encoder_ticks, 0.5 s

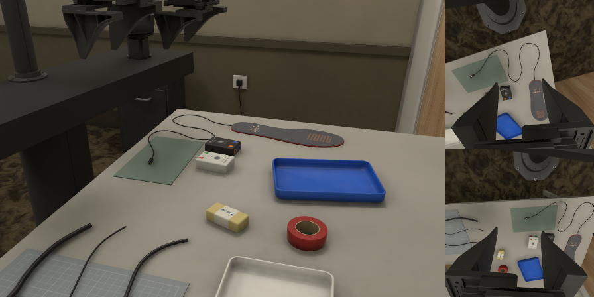R joints 31 15 85 80 90 30, 310 -124 986, 1 0 -100, -2 100 0, 75. L joints 34 22 81 79 92 32, 322 100 963, -1 4 -100, 3 100 4, 75. Camera 816 -656 1129, -41 81 -43, 89 45 0
2404,2222,3012,2953,3078,2393,75,2435,2304,2965,2942,3089,2416,75

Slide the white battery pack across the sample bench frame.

2392,2214,3035,2921,3084,2340,62,2444,2314,2965,2905,3103,2432,62
